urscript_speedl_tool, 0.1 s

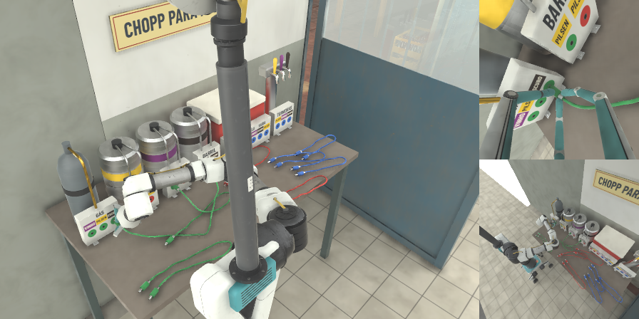R -444 1118 1049, -45 77 46, 51 64 -57, 14, tips 0 -17 197, 11 6 198, -9 6 198. Base. Camera 1973, 0 61 79, 100 -1 0

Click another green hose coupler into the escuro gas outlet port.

speedl(in_tool([0.002, -0.013, 0.011, 0.29, -0.03, 0.00]), a=5)
rq_move(255)
set_thumb([0.000, 0.000, 0.000])
set_index([-0.013, -0.004, -0.005])
set_middle([0.000, 0.000, 0.000])
set_base([0.000, 0.000, 0.00])
